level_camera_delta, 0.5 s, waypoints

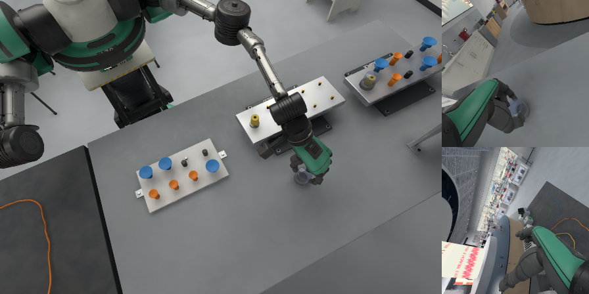R -655 172 95, 24 -10 -96, -91 32 -26, 96, tips 15 -12 123, 21 106 124, 4 106 125, -13 107 122, -28 104 102. L 179 625 213, 0 100 -1, -74 1 67, 21, tips 15 -22 124, 15 -73 125, 7 -44 74, -9 -40 66, -21 -39 59. Base. Camera 665, -7 90 44, 100 8 0

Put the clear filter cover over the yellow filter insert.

R500500500 L500478500500499500483t502478495i502522495m500500495r500500495l501499496 B500500500
